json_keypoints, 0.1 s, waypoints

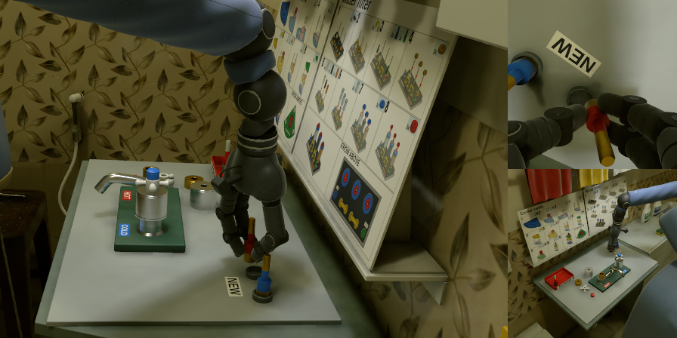R 737 -156 59, 3 16 -99, -77 64 8, 9, tips 0 -16 175, 15 14 176, -15 17 177. Camera 816 -1072 510, -9 94 -33, 99 13 10
{"arm": {"points": [732.9, -175.0, 176.9, 747.8, -165.1, 57.4, 725.7, -146.7, 59.6], "thumb": [0.0, -16.0, 175.0], "index": [15.2, 14.0, 176.4], "middle": [-15.2, 16.6, 177.4]}}

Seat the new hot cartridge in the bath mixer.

{"arm": {"points": [698.1, -149.1, 186.9, 710.2, -137.1, 67.7, 695.9, -123.2, 69.3], "thumb": [0.0, -2.4, 169.0], "index": [15.2, 5.5, 172.9], "middle": [-15.2, 2.6, 171.9]}}
